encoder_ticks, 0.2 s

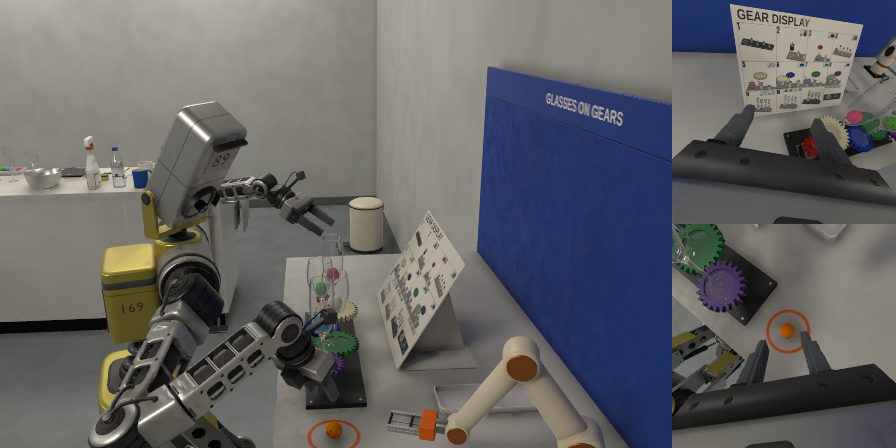R joints 123 126 -101 140 -81 87 -18, 261 -362 124, 41 28 -87, 58 -81 1, 45. L joints 120 87 -104 130 -86 41 9, 443 229 242, 69 -53 -50, -61 -79 0, 79. Torso joints 339. Base. Camera 5 -1307 769, 28 91 -31, 95 -30 -2
3450,3478,898,3641,1132,3034,1846,45,3417,3039,860,3523,1065,2520,2148,79,339,0,0,2048

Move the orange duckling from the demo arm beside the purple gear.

3476,3456,1033,3642,1247,3136,1897,45,3419,3038,862,3522,1067,2523,2148,79,338,0,0,2048
